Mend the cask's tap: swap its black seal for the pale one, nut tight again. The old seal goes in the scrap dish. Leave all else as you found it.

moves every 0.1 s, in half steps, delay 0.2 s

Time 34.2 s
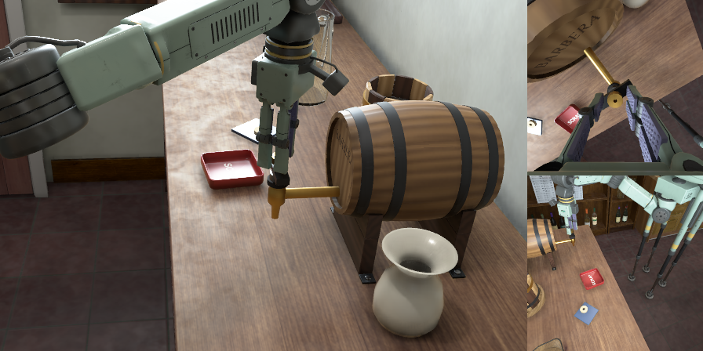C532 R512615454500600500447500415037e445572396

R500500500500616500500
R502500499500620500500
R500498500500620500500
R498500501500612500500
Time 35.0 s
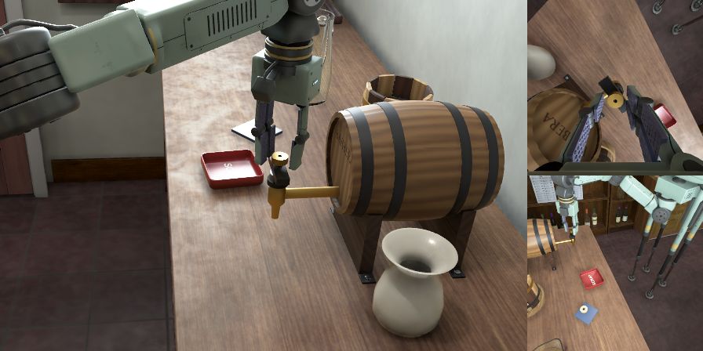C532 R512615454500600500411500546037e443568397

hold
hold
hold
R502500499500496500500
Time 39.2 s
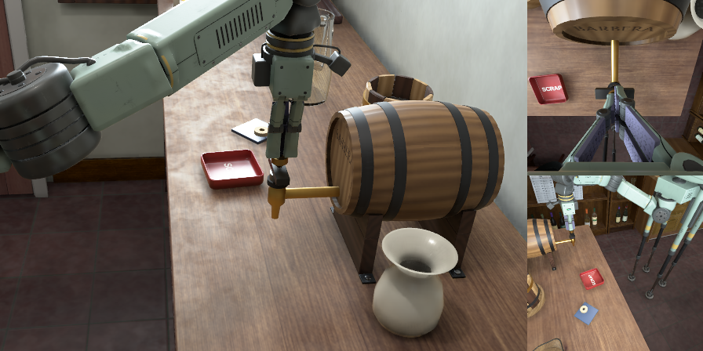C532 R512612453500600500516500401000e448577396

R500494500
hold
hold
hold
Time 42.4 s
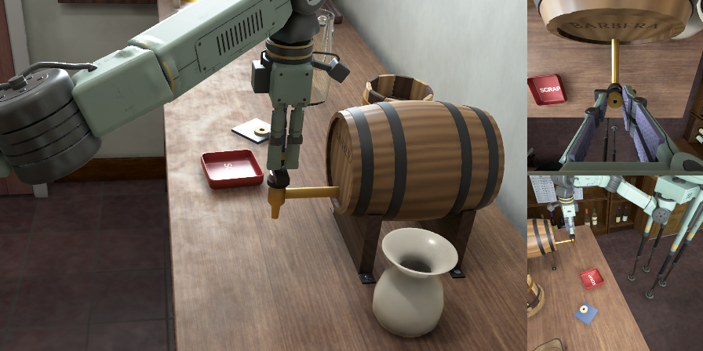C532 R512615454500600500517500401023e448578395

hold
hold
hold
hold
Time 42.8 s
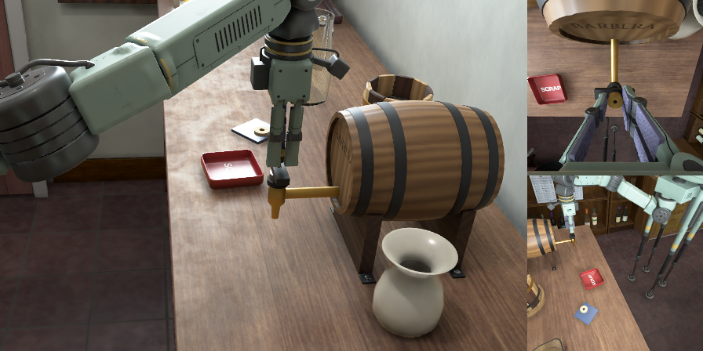C532 R512613453500600500516500401023e448577395

R503516501
R503520501
hold
hold
R503504501
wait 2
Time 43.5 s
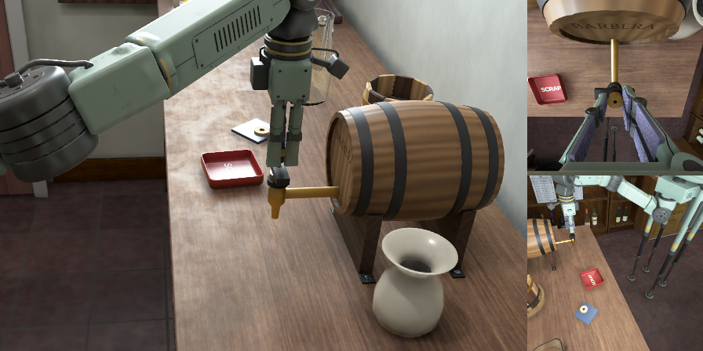C532 R512613453501600500516500401023e448578395

hold
hold
hold
R500498500500500500513
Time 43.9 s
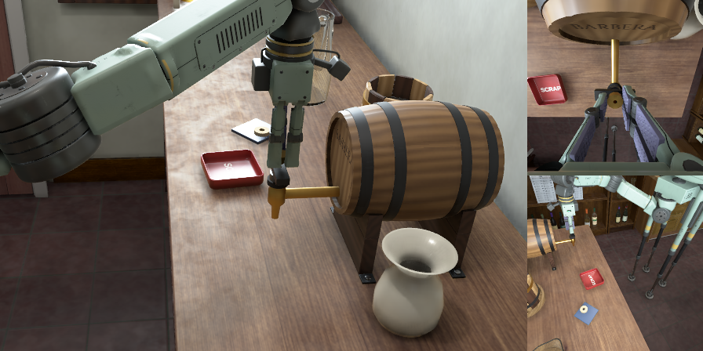C532 R512614453500600500517500401023e448578395

hold
hold
R500500500
hold
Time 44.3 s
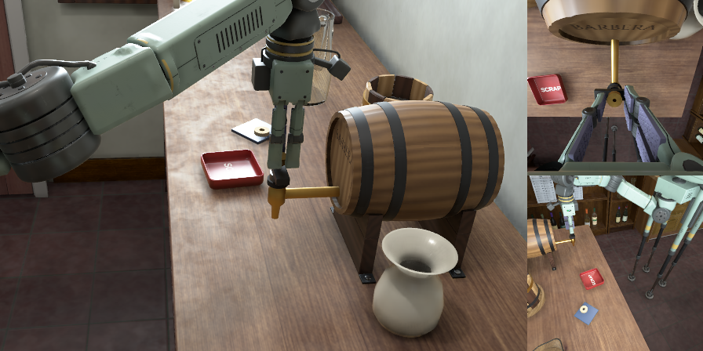C532 R513614453500600500516500401033e448578395

hold
R500506500500522500500
R500514500500562500500
R500514500500592500500
R500508500500602500500
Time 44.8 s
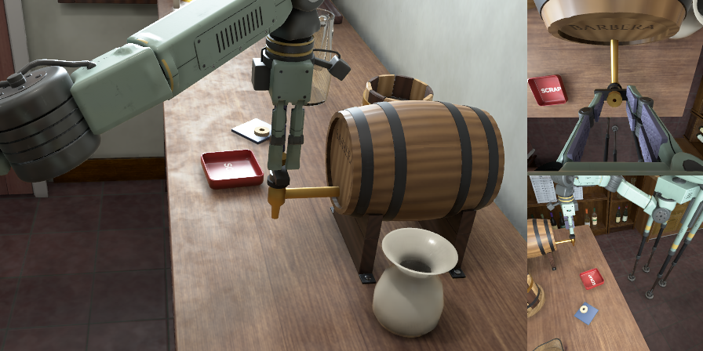C532 R513614453500600500511500401036e448577395

R498502501500602500500
R500500500500604500500
R500500500500606500500
R500498500500606500500
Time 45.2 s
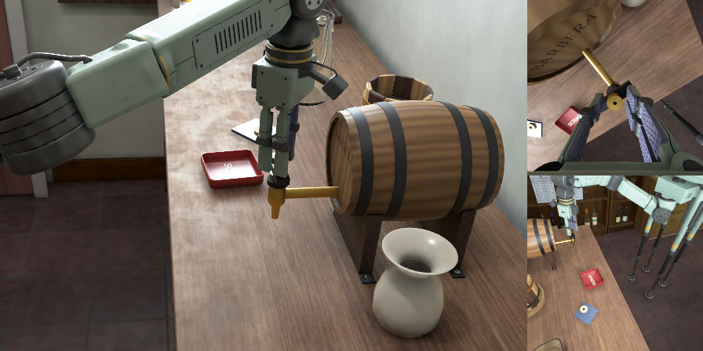C532 R512616453500600500447500415036e447575395

R498500501500604500500e496492500
R500500500500604500500e501504497
R500500500500604500500
R502500499500604500500
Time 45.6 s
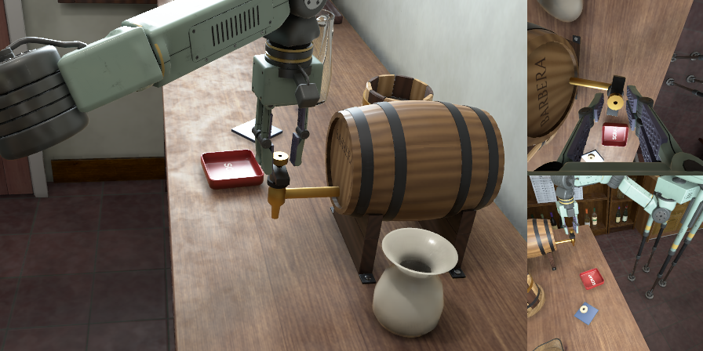C532 R512616453500600500403500475036e445572395

R500500500500582500500
R500500500500544500500
R500500500
hold
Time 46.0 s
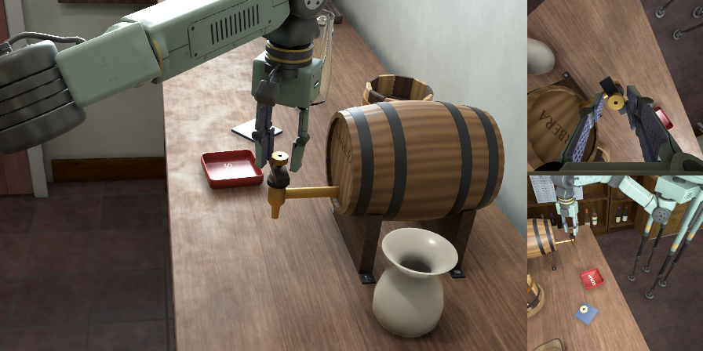C532 R512616453500600500409500542036e445570396

R500500500500498500483
R500500500
hold
hold
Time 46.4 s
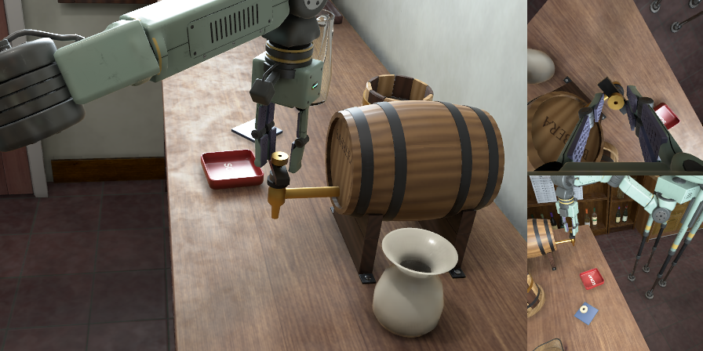C532 R512616453500600500412500547036e445570396

hold
hold
R500500500500500500495
hold
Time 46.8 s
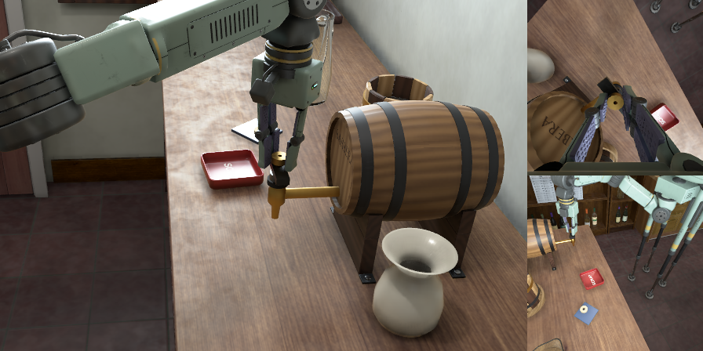C532 R512616453500600500412500547023e445570396

R500500500500478500500
R500500500500440500500
R500500500500408500500
R501500497500394500500
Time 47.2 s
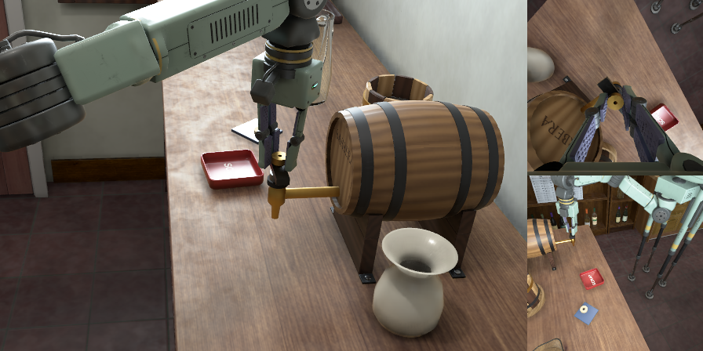C532 R512616453500600500409500542023e445570396

R501500497500392500500
R500500500500394500500
R501500497500394500500
R501500497500394500500
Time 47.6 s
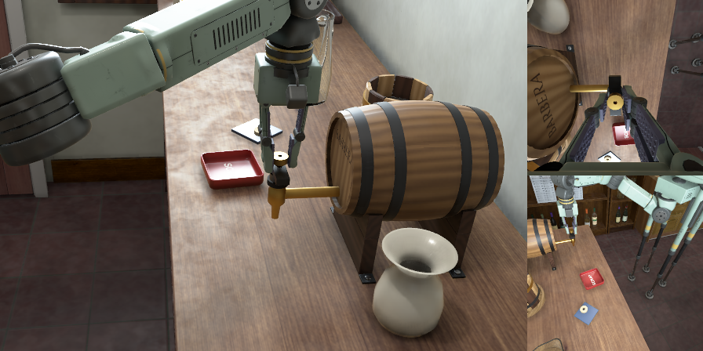C532 R512616454500600500403500476024e446574395

R500500500499392498500
R501500497499392498500
R501500497500394500500
R499500498500392500500
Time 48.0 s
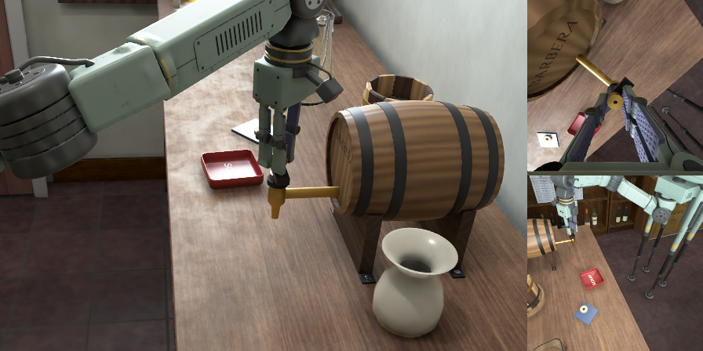C532 R512616454500600500445500417024e448577394

R501500497500416500500
R501500497500454500500e504512500
hold
hold
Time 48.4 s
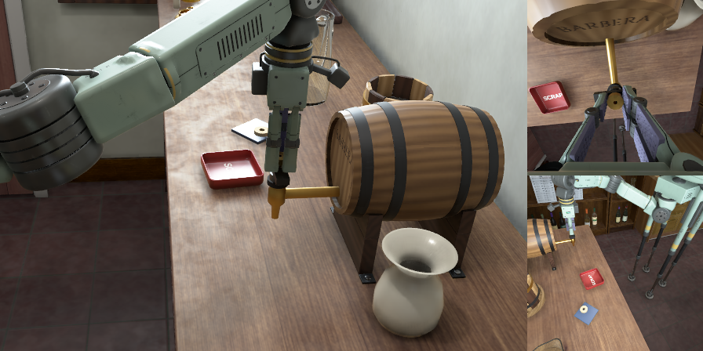C532 R512616454500600500510500400024e449580394

hold
R501496497
R501492497
R501488497
R501482497
R499500498
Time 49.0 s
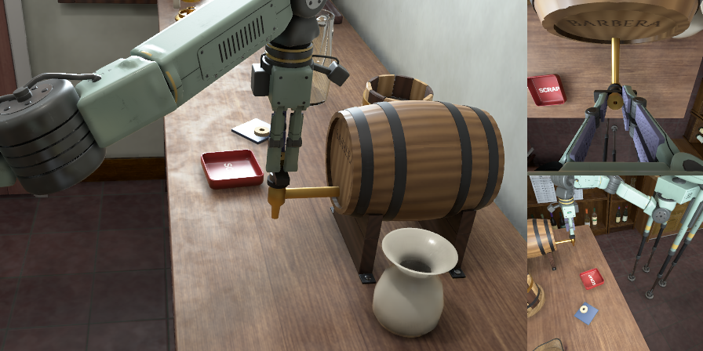C532 R512616454500600500516500401023e449581394

hold
hold
hold
hold
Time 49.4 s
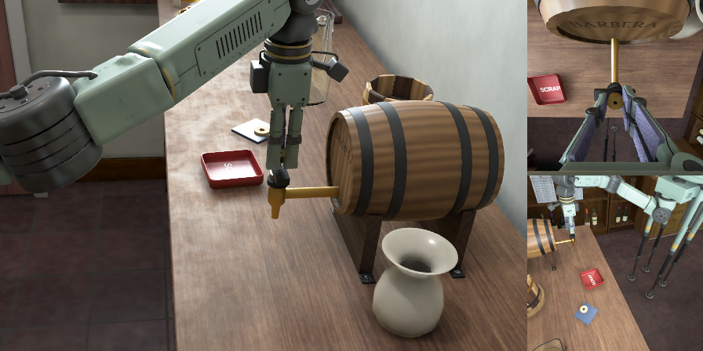C532 R512615453500600500517500401023e449580394

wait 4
R500502500500500500500
hold
hold
hold
R501502502500500500514
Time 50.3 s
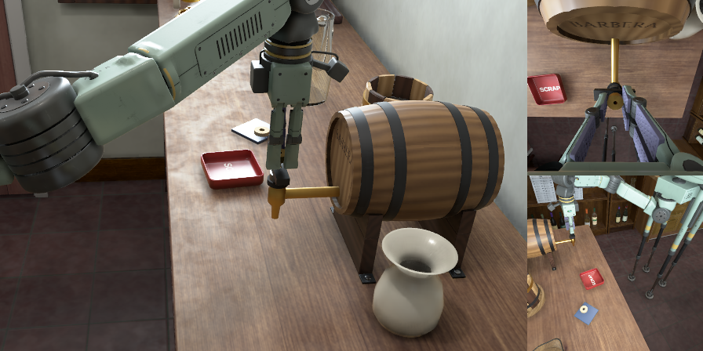C532 R512615453501600500517500401023e449580394

hold
hold
hold
hold
hold
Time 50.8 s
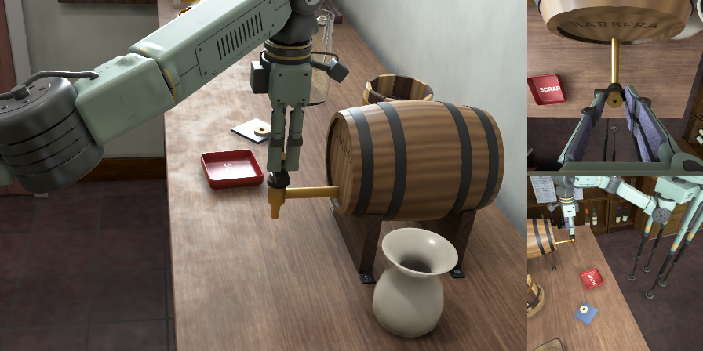C532 R512615453501600500517500401036e449580394

R500502500500516500500
R500506500501554502500
R502508499501588502500
R502504499500602500500
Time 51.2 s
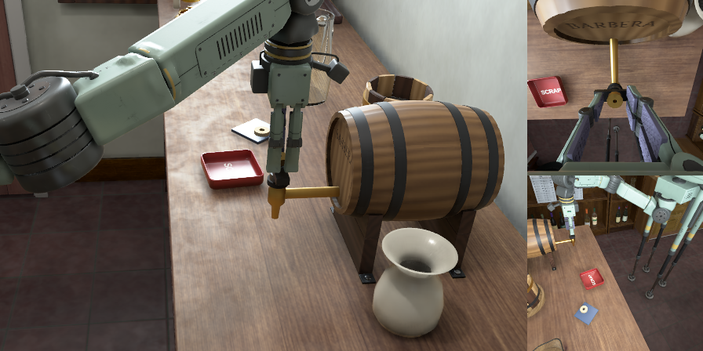C532 R512615453500600500509500400037e449580394

R500500500498604501500
R498500501500604500500
R500500500500606500500
R499500498500604500500
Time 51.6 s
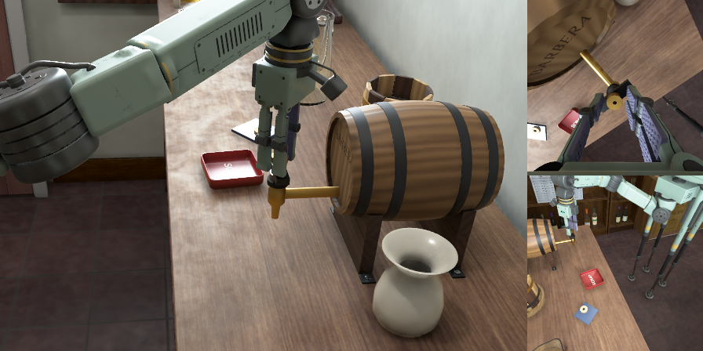C532 R512616453500600500441500419037e448578395

R500500500500606500500
R500500500500602500500
R500500500500604500500
R500500500500604500500
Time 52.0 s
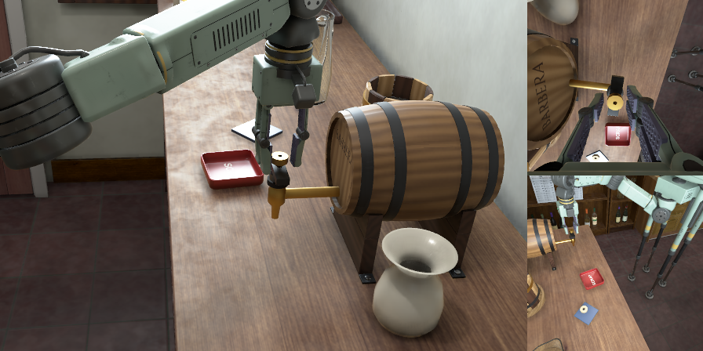C532 R512616453500600500402500480037e446574395

R500500500500590500500
R500500500500550500500
R500500500500516500500
R500500500
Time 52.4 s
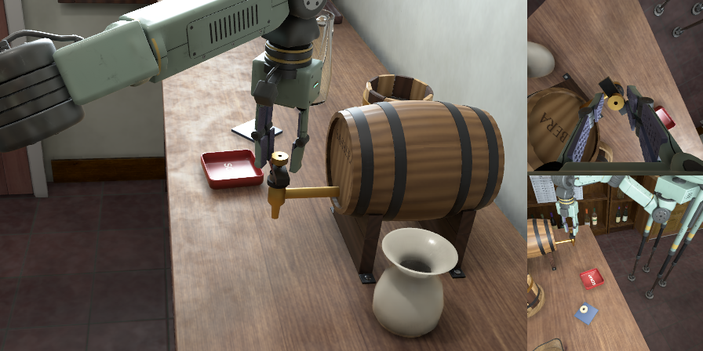C532 R512616453500600500411500545037e444570396

R500500500500500500483
hold
R500500500
hold
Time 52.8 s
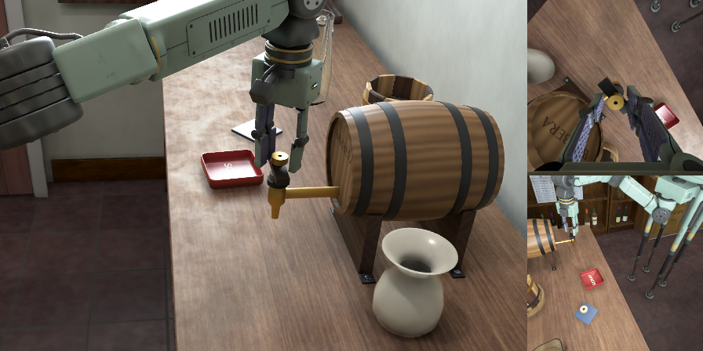C532 R512616453500600500412500547035e444570396

hold
hold
hold
R500500500500500500495
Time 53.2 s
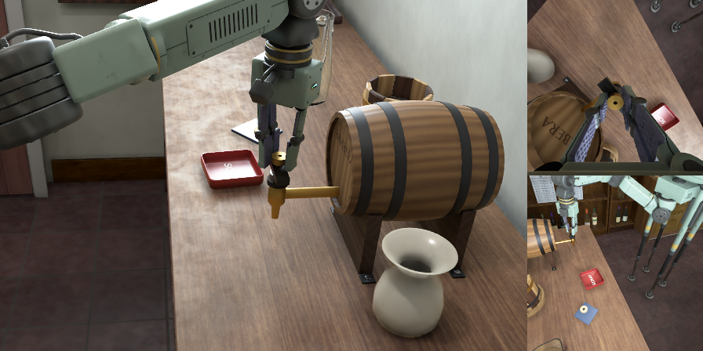C532 R512616453500600500412500547023e444570396

R500500500500484500500
R500500500500446500500
R500500500500412500500
R499500498500394500500e513526494
R501500497500392500500
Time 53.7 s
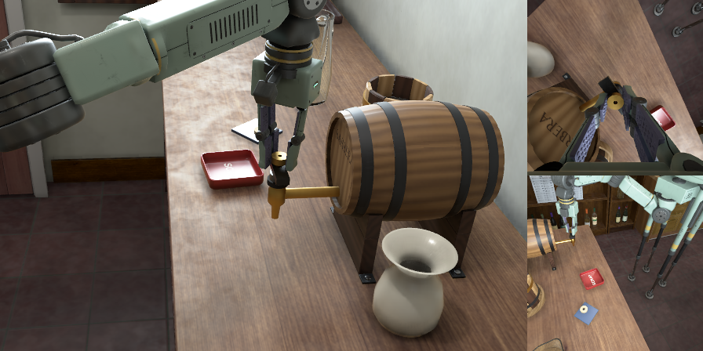C532 R512616454500600500406500534023e445570396

R500500500500392500500
R500500500499392498500
R501500497500392500500
R499500498500394500500
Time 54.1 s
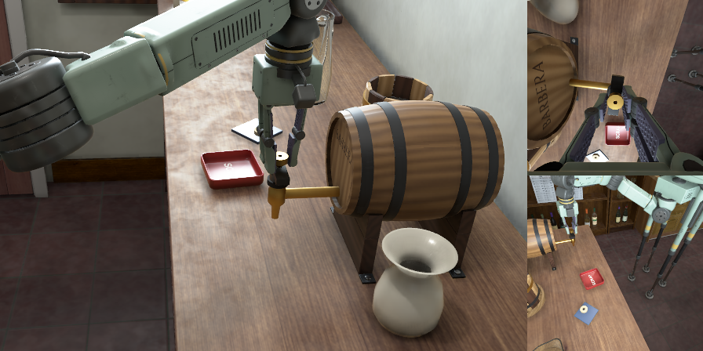C532 R512616454500600500407500463024e447575395

R501500497500394500500
R501500497500392500500
R499500498500394500500
R501500497499408498500
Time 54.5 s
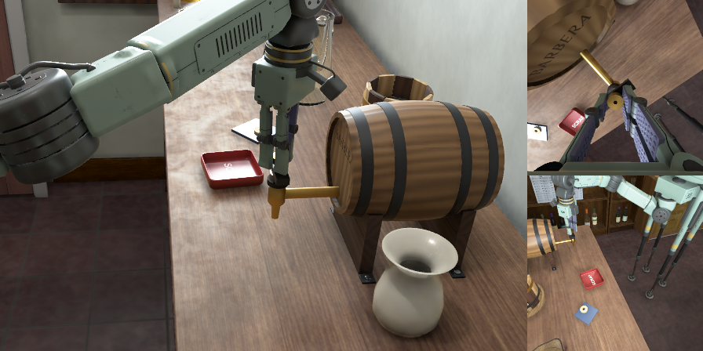C532 R512616454500600500457500410024e448578394

R501500497499446498500
hold
hold
hold
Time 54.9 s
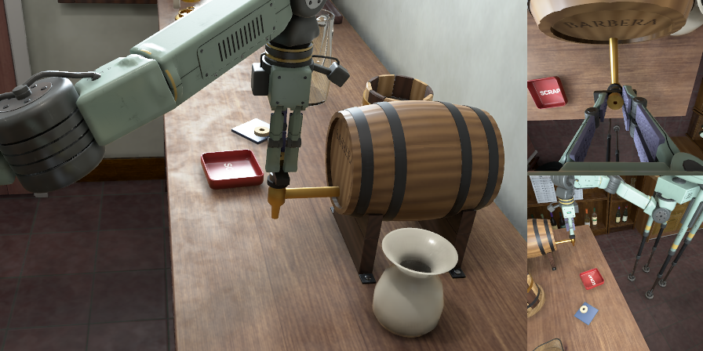C532 R512616454500600500515500401023e449580394

R501496497
R501490497
R501486497500500500500
R500500500
R499500498
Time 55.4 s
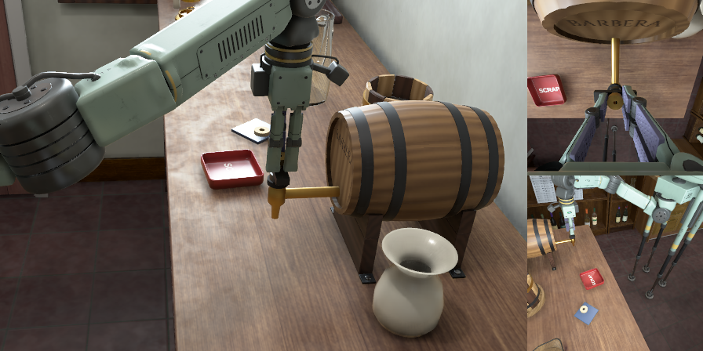C532 R512616454500600500516500401023e449580394

hold
hold
hold
hold
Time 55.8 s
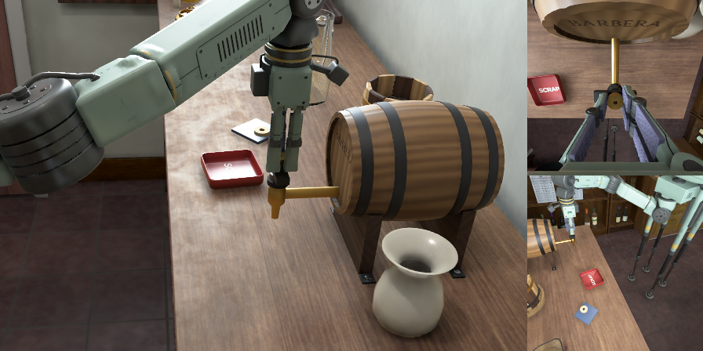C532 R512616454500600500516500401023e449580394

R501494497
R501490497
R501490497
hold
hold
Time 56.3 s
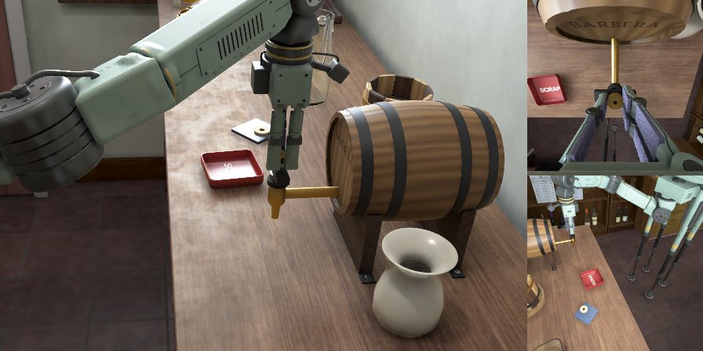C532 R512615454500600500516500401023e449580394

hold
R500500500500500500514
hold
hold
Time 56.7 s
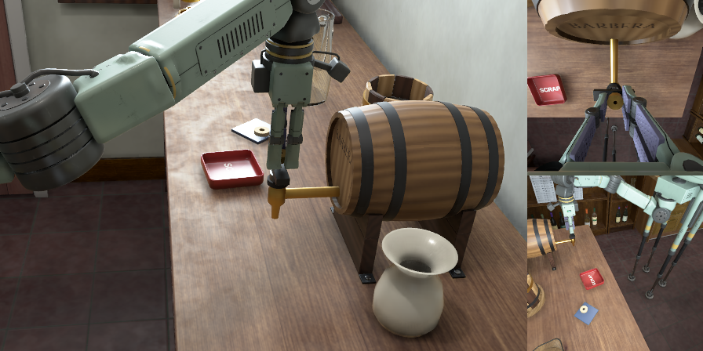C532 R512614453500600500516500401023e449580395

hold
hold
hold
R500500500500506500500
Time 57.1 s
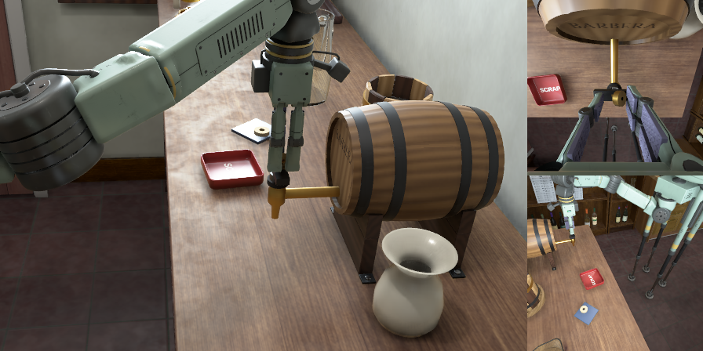C532 R512614453500600500516500401037e449580395

R500500500500542500500
R500500500500580500500
R500500500500600500500
R500500500500602500500
